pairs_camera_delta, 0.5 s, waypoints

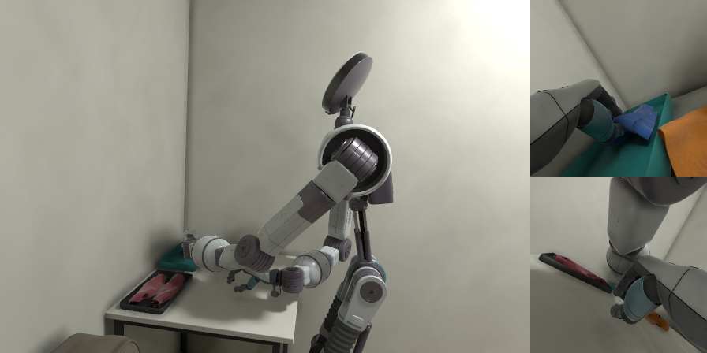R -124 438 1466, -69 60 41, -58 -79 20, 20, tips 21 38 154, 30 78 155, 6 78 154. L -394 368 1861, -28 61 75, 21 80 -57, 0, tips 22 -48 152, 30 -69 154, 6 -69 153. Base. Camera 704, 6 -99 -14

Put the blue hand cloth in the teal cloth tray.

R: position x=-1 y=+0 z=-1 grip=-1 thumb thumb_x=+0 thumb_y=+0 thumb_z=+0 index index_x=+0 index_y=+0 index_z=+0 middle middle_x=+0 middle_y=+0 middle_z=+0 | L: position x=-1 y=+4 z=+1 rotation rx=-1.3 ry=+0.0 rz=-0.4 grip=-1 thumb thumb_x=+2 thumb_y=-19 thumb_z=-7 index index_x=-1 index_y=+14 index_z=-5 middle middle_x=+1 middle_y=+4 middle_z=-2 | base forward=+1 left=+0 turn_left=+0.0
